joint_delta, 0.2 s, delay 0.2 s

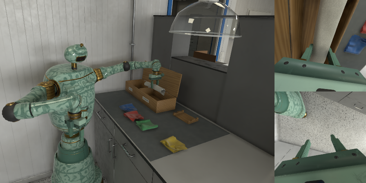R joints 96 69 -78 115 -129 124 -87, 425 -341 1040, -1 0 -100, 100 -1 -1, 68. L joints 124 73 -109 67 -128 122 -80, 463 593 1080, 1 1 -100, -53 -85 -1, 46. Torso joints 317. Base. Camera 1125 -976 1644, -44 83 -34, 87 49 5

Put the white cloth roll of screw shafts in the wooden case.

R499502500501501499500500 L449514514515533446539490 B500500500
